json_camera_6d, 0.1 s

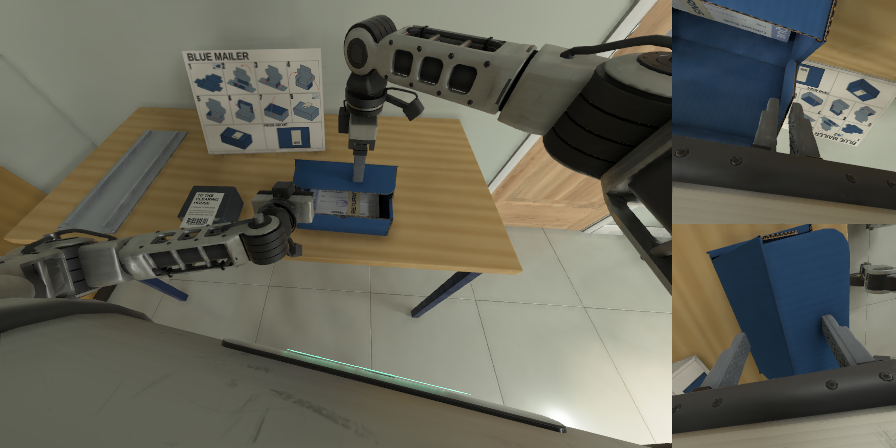R 50 -137 494, 0 57 82, -9 82 -56, 81. L -93 -85 521, 7 -53 85, -100 -3 6, 13. Base. Head 12 56. Camera 535, 0 -56 -83
{"right": {"position": [0.050, -0.137, 0.494], "rotation": [0.996, 0.076, -0.053, -0.093, 0.821, -0.563], "gripper": 0.081}, "left": {"position": [-0.093, -0.085, 0.521], "rotation": [0.005, 0.849, 0.529, -0.997, -0.035, 0.065], "gripper": 0.013}, "base": [0.000, 0.000, 0.000], "head": [0.208, 0.979]}

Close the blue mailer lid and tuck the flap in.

{"right": {"position": [0.051, -0.137, 0.497], "rotation": [0.995, 0.080, -0.055, -0.097, 0.826, -0.555], "gripper": 0.080}, "left": {"position": [-0.107, -0.076, 0.516], "rotation": [-0.048, 0.856, 0.515, -0.987, -0.119, 0.105], "gripper": 0.013}, "base": [0.000, 0.000, 0.000], "head": [0.208, 0.978]}
